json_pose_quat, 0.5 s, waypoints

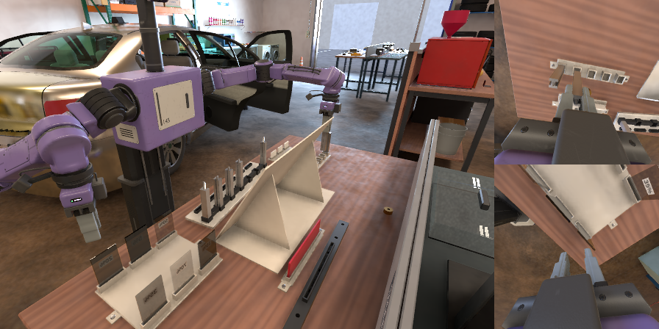R 320 -500 149, 0 0 -100, 81 -58 0, 30. L 600 398 151, 0 0 -100, -9 -100 0, 17. Base. Camera 837 -738 537, -43 78 -45, 88 48 -1
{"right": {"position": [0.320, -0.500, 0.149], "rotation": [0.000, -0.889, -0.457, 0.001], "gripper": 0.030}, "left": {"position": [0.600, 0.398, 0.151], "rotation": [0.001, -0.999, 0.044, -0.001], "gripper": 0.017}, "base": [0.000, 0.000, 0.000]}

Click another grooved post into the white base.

{"right": {"position": [0.319, -0.500, 0.150]}, "left": {"position": [0.558, 0.329, 0.181], "rotation": [0.000, -0.999, 0.035, 0.000], "gripper": 0.000}, "base": [0.000, 0.000, 0.001]}
